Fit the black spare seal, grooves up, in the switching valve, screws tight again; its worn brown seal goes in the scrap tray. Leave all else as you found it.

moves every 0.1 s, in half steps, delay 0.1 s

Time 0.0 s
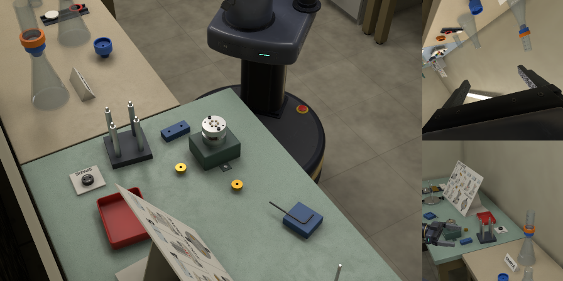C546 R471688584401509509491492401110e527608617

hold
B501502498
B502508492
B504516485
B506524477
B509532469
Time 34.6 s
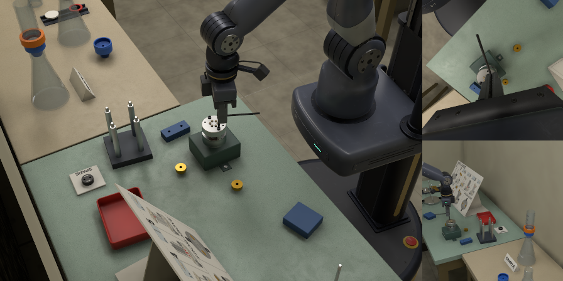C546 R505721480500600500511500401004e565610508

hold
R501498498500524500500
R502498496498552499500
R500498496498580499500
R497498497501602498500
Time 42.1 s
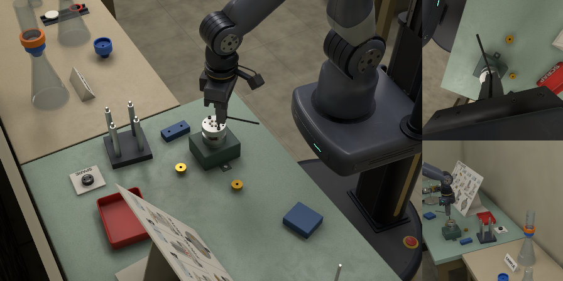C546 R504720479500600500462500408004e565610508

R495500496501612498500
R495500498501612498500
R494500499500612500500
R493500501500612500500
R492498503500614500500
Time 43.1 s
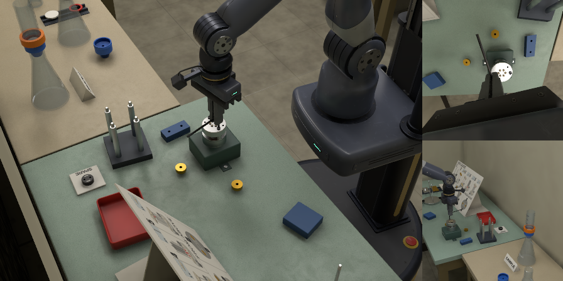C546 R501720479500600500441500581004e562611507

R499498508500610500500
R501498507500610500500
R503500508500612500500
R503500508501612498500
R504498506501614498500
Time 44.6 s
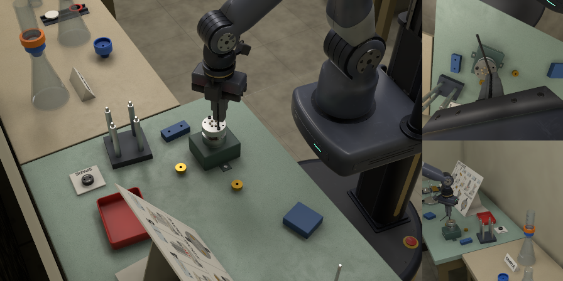C546 R503721481500600500591500459004e564611508

hold
hold
R500502500500500500500
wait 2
R499500502500476500500
R497500501500448500500
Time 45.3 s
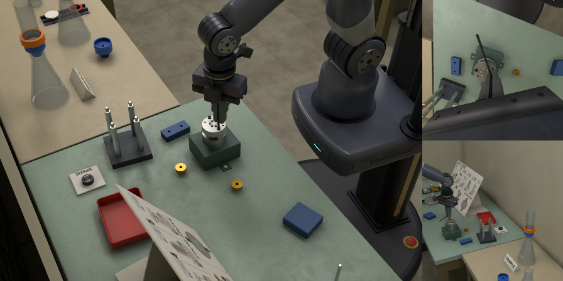C546 R503722481500600500590500456004e563611508

R496500500500422500500
R496500500498400499500
R494500499498390499500
R495500498499386502500
R495500496499388502500
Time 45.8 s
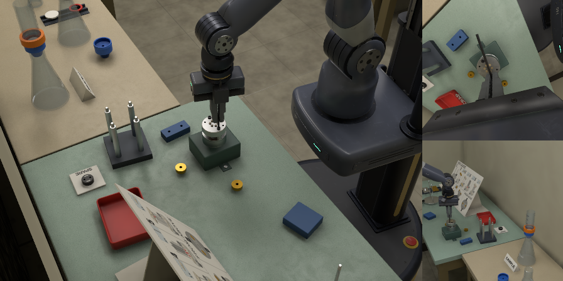C546 R502722482500600500595500530004e562611508

R495500496500388500500
R498500495498388499500
R498500495498386499500
R501500494500386500500
R502500495500386500500
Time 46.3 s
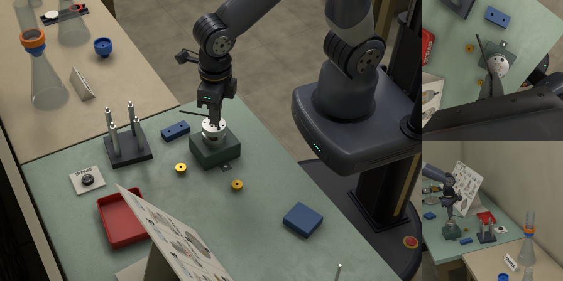C546 R501722480500600500509500600004e561611507

R502500495500388500500
R504500495500388500500
R506500496500386500500
R506500496500388500500
R507500499500386500500
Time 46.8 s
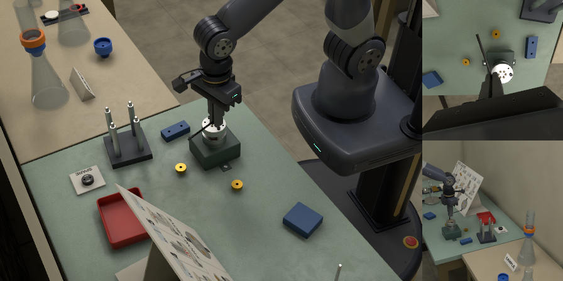C546 R501722479500600500424500565004e561611507

R509500500500386500500
R508500501500388500500
R507500503500388500500
R507500503500390500500
R507500505500390500500
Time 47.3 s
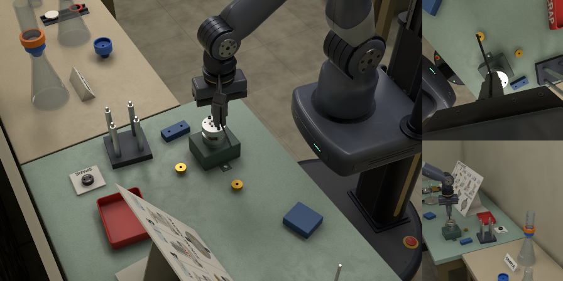C546 R503722478499600500407500463004e563611507

R504500506500386500500
R504500506500392500500
R502500505500412500500
R502498505500434500500
R501494503500470500500
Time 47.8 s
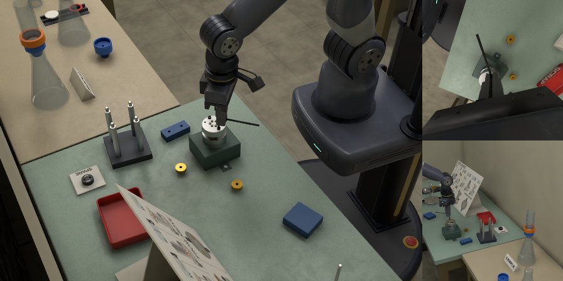C546 R504722480500600500485500401004e564611508

R499488502500496500500
R500490500
hold
hold
hold
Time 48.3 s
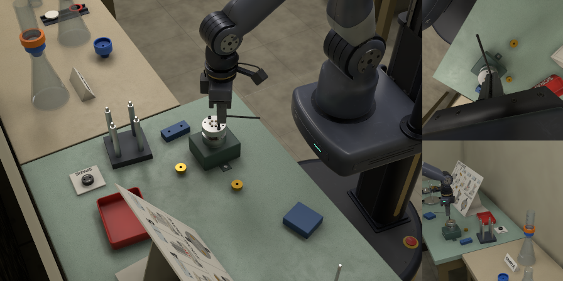C546 R504720480500600500492500400004e565610508

R500498500500524500500
R498498499500552500500
R498498499500578500500
R496498500500600500500
R493498501500610500500
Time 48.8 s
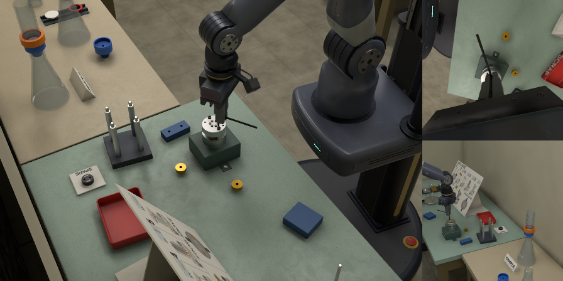C546 R504720479500600500440500420004e564611508

R492498503500614500500
R489498506500612500500
R488496508498612499500
R489498510498612499500
R489498515501614498500
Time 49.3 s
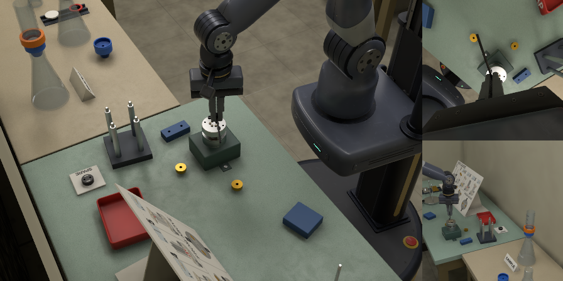C546 R501720481500600499401500515004e563611508

R488498517501610498500
R488498517500614500500
R488500517500612500500
R490500518500612500500
R492500518500612500500
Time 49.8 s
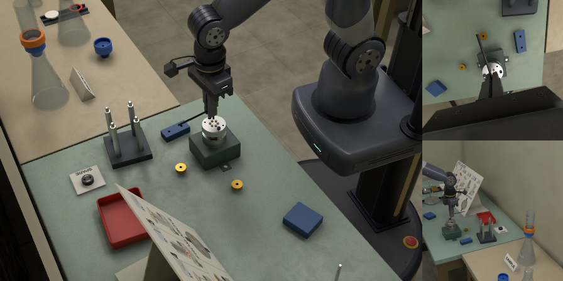C546 R498719485500600500455500589004e562611509

R494500519500614500500
R496502518500614500500
R498502519500612500500
R499500517500610500500
R501500513500614500500
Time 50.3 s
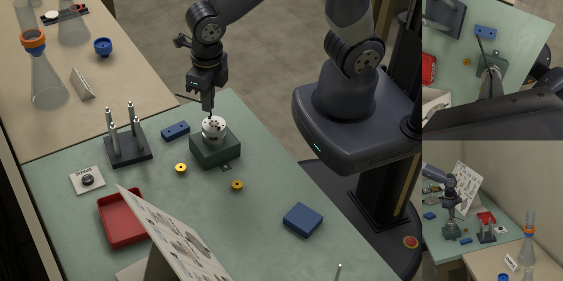C546 R497720490500600500557500582004e561611510

R502500510500612500500
R503500508500606500500
R505500504498590499500
R504500502498570499500
R504504502500546500500
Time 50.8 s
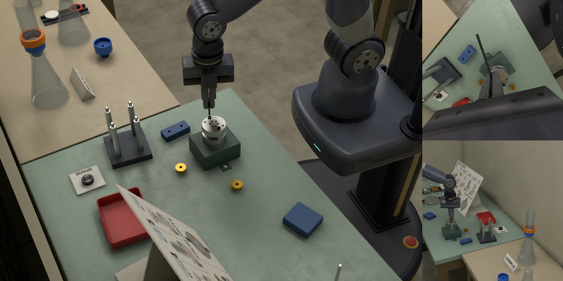C546 R497720491500600500600500501004e562611510

R502510501500526500500
R502512501500516500500
R502510501500512500500
R502506501
R500504500500502500500
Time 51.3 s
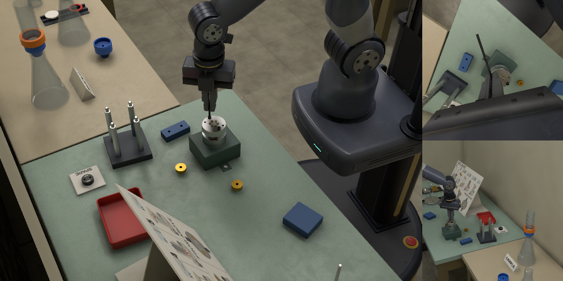C546 R498722491500600499598500479004e561611510

hold
hold
R499502502500476500500
R497500501500450500500
R496500500502424501500
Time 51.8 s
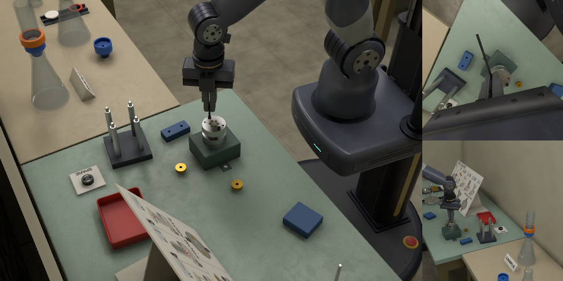C546 R498722491500600499600500491004e561611510

R494500499502402501500
R494500499500392500500
R495500498500394500500
R497500497499392502500
R497500497499392502500
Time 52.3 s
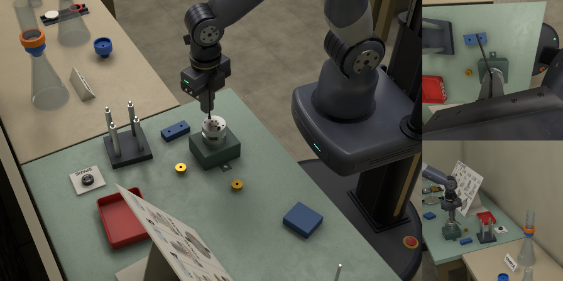C546 R496722491500600500558500581004e559612510

R498500495500392500500
R500500496500392500500
R502500496500392500500
R502500495500392500500
R504500495502392501500
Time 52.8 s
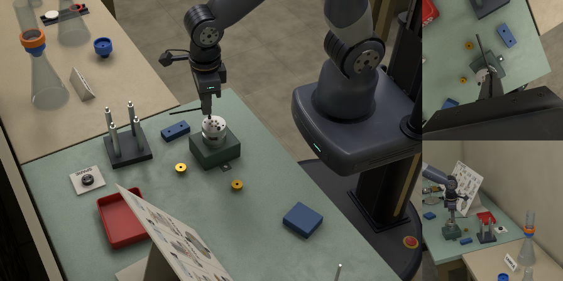C546 R496722489500600500460500592004e559612509

R506500496500392500500
R505500498500392500500
R507500499500390500500
R506500501500390500500
R508500501500392500500
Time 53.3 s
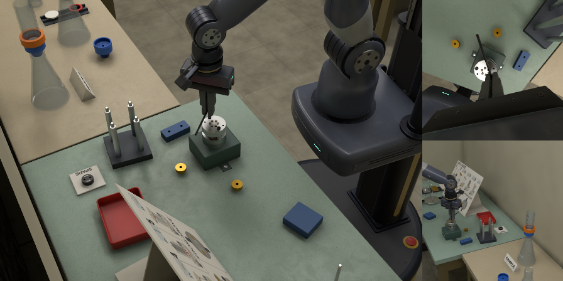C546 R497722488500600500403500524004e559612509

R507500503502392501500
R507500503502392501500
R507500505500392500500
R506500507500390500500
R503500508500390500500
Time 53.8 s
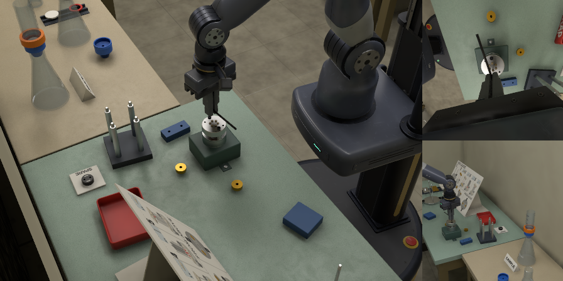C546 R499722488500600500430500429004e561611509

R503500508500396500500
R501500507499414502500
R500500504501440503500
R500500504502466501500
hold
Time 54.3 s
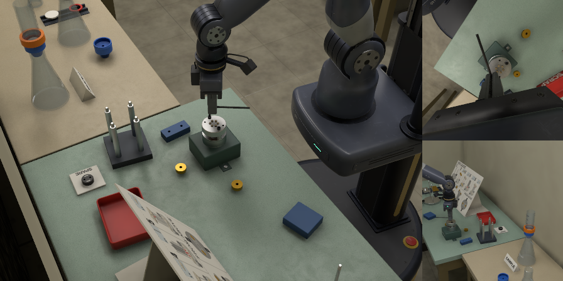C546 R499722490500600500501500400004e562611510

hold
R500494500500510500500
R500490500500522500500
R501490498500536500500
R499494497500554500500
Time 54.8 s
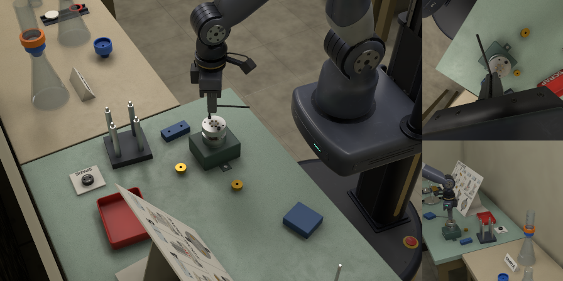C546 R499721490500600500490500400004e562611510

R497496497500580500500
R498498495500600500500
R498500495500610500500
R495500496500612500500
R494500499498612499500
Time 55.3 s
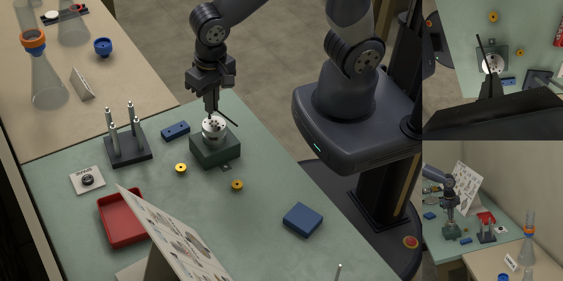C546 R499721488500600500419500442004e562611510

R494500499498612499500
R493500501501614498500
R495498502501610498500
R494498504500612500500
R494498504500612500500
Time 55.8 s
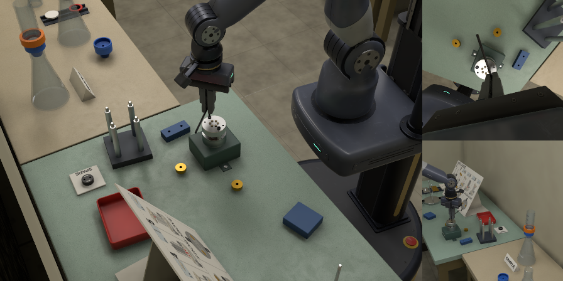C546 R497721488500600500410500543004e560611509

R496500505500612500500
R498500505500614500500
R499500508500614500500
R500498509500612500500
R501498507500610500500
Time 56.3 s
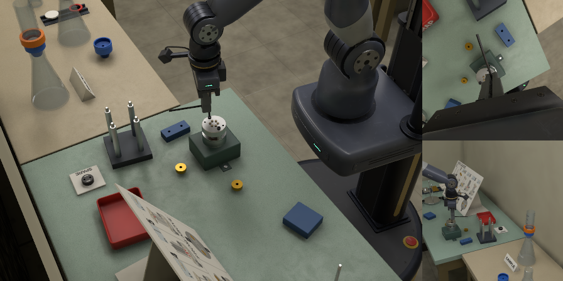C546 R496721490500600500494500600004e560612509

R501500507500612500500
R503500508498612499500
R506500507498614499500
R507498505500612500500
R507498503500610500500
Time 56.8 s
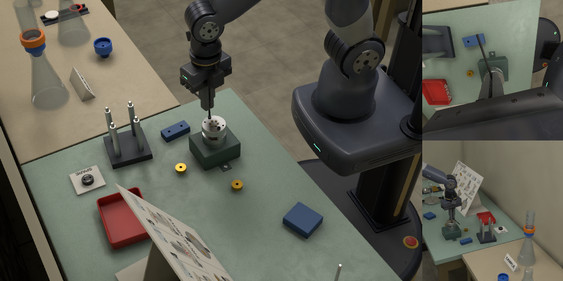C546 R497721491500600500590500544004e561611510

R508500501500612500500
R506500501501610498500
R506500501501592498500
R504500500500568500500
R503502499500544500500
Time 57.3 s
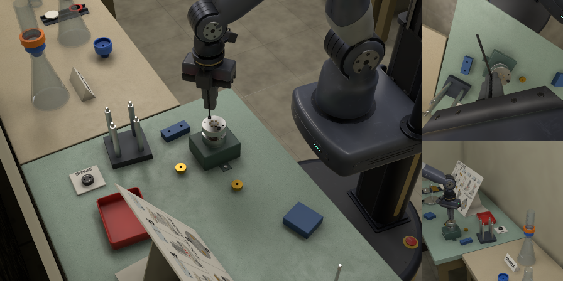C546 R498721491500600500593500463004e562611510

R502504501500526500500
R502508501500518500500
R502510501500514500500
hold
R500502500500502500500
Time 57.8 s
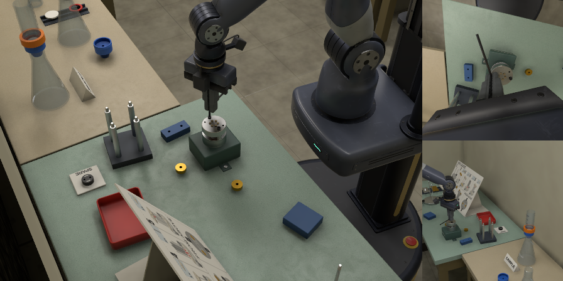C546 R499722491500600500582500443004e561611510

hold
hold
R499502502500476500500
R497500503500450500500
R497500503500422500500
R495500502500402500500
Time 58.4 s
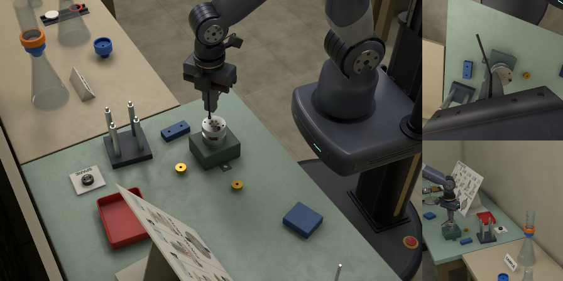C546 R498722491500600500594500466004e561611510

R495500502500396500500
R494500499499394502500
R495500498499392502500
R495500498500392500500
R497500497500392500500
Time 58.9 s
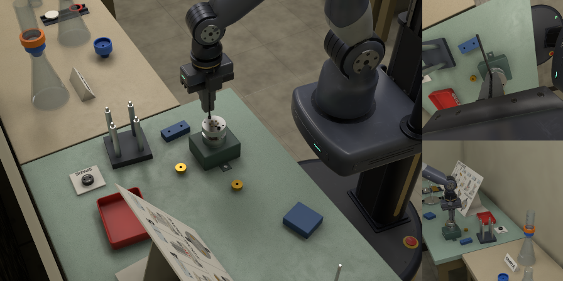C546 R497722491500600500585500552004e560611510

R497500497500392500500
R500500496500394500500
R500500496500392500500
R502500495500392500500
R502500495500390500500
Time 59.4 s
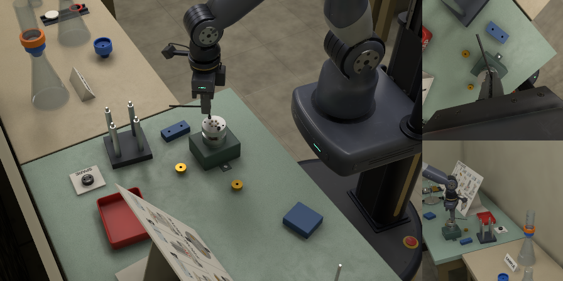C546 R496722490500600500500500600004e559612509

R504500495500392500500
R506500496500392500500
R505500498500392500500
R507500499500394500500
R506500501500392500500
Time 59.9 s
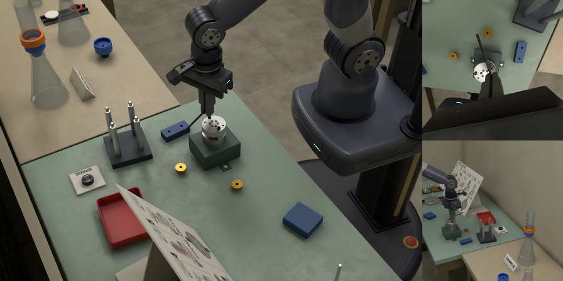C546 R497722488500600500409500542004e560612509

R508500501500392500500
R507500503500392500500
R507500503500394500500
R507500505500394500500
R506500507500394500500
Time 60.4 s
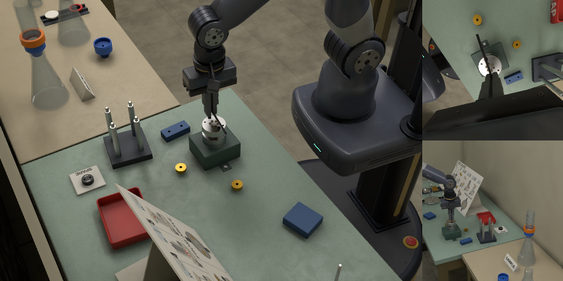C546 R498722488500600500412500452004e561611509

R504500506500390500500
R503500508502394501500
R501500507501412503500
R500500504500440500500
R501494503500470500500
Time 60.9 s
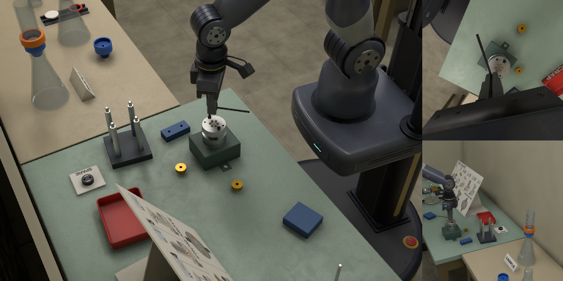C546 R499722489500600500487500401004e562611510

R499488502500496500500
hold
R500496500
hold
hold
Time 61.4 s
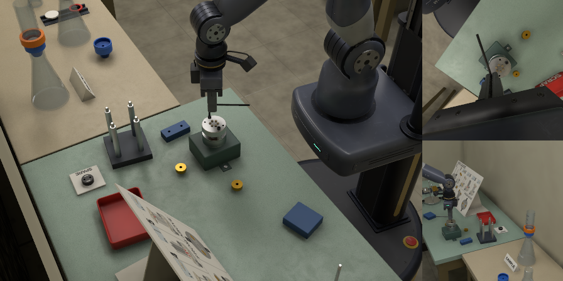C546 R499721490500600500499500400004e562611510

R500498500500524500500
R501498498500552500500
R500498496500580500500
R498498495500602500500
R495498496500612500500
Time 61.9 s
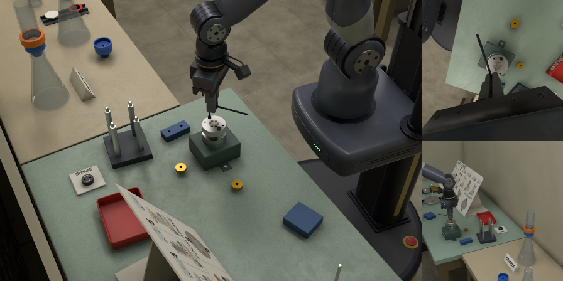C546 R499720489500600500446500416004e562611510

R495500496500614500500
R495500498500614500500
R494500499498616499500
R493500501498616499500
R495500502501614498500
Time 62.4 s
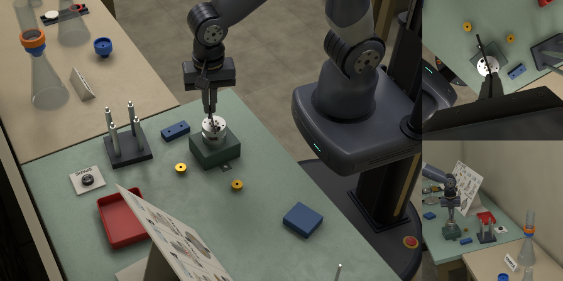C546 R497720488500600500400500508004e561611509

R494500504501614498500
R494498504500614500500
R496498505500614500500
R498498505500612500500
R499500508500612500500
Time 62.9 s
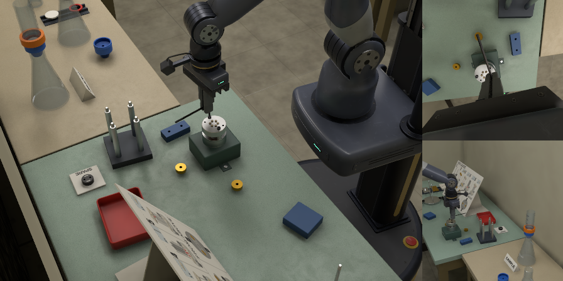C546 R496720489500600500460500592004e560611509

R500500509500614500500
R500500509498614499500
R501498507500612500500
R504498506500612500500
R507500505500614500500
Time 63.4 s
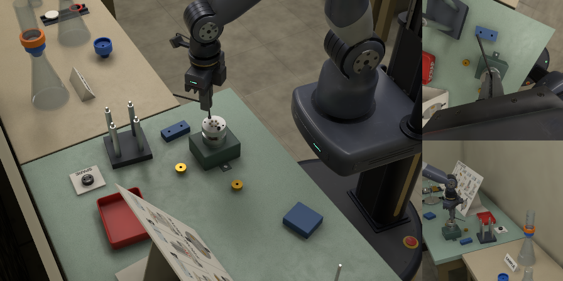C546 R496720491500600500562500578004e561611510

R507500505500612500500
R507500505500614500500
R507500503500612500500
R506498501500612500500
R504498500500592500500
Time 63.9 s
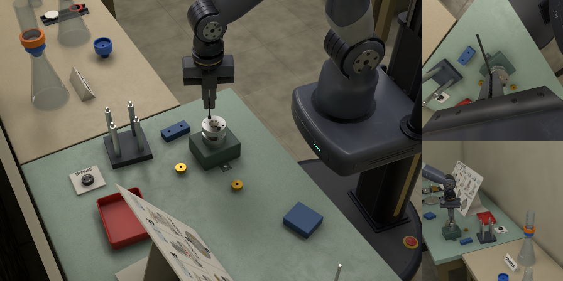C546 R498720491500600500599500484004e562611510

R504500500498570499500
R504502500498546499500
R502504501500526500500
R500508500500516500500
R502510501500512500500
